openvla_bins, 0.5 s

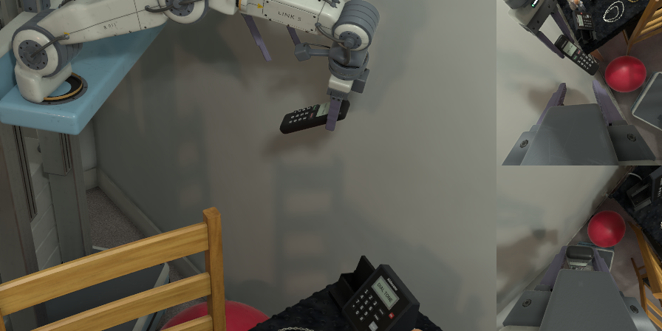R 166 -99 1428, -4 54 84, -34 78 -52, 46. L 64 -229 1452, 43 85 31, -90 43 5, 52. Camera 1085, 3 -81 -58

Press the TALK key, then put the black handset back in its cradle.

152 185 118 105 121 58 113 120 136 158 127 81 121 254
